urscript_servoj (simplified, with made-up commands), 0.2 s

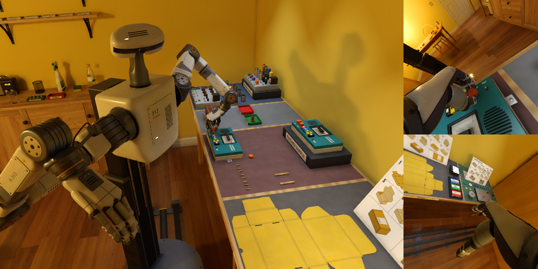R joints -50 71 96 119 93 -98 10, 326 -502 422, 0 0 -100, 100 0 0, 96, tips 15 -12 123, 21 106 124, 4 106 125, -13 107 122, -28 104 102. L joints 62 115 -108 105 -76 80 16, 75 562 80, 0 0 -100, 82 57 0, 14, tips 15 -30 124, 24 -60 125, 5 -59 125, -10 -42 56, -22 -42 51. Torso joints 747. Base. Camera 731 -831 891, -41 78 -48, 90 44 -5
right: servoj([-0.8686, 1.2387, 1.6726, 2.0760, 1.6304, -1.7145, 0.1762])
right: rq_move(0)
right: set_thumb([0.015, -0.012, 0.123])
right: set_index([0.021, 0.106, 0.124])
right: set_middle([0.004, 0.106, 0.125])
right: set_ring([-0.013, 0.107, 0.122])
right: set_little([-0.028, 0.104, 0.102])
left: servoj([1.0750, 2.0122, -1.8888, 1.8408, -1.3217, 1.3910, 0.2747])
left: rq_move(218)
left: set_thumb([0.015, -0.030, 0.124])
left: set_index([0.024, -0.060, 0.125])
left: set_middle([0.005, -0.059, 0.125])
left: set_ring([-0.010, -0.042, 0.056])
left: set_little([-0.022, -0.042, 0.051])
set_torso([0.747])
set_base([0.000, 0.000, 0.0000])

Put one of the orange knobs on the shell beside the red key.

left: servoj([1.0668, 1.9980, -1.8870, 1.8445, -1.3317, 1.3942, 0.3035])
left: rq_move(254)
left: set_thumb([0.015, -0.045, 0.120])
left: set_index([0.022, -0.054, 0.123])
left: set_middle([0.005, -0.051, 0.122])
left: set_little([-0.021, -0.041, 0.052])
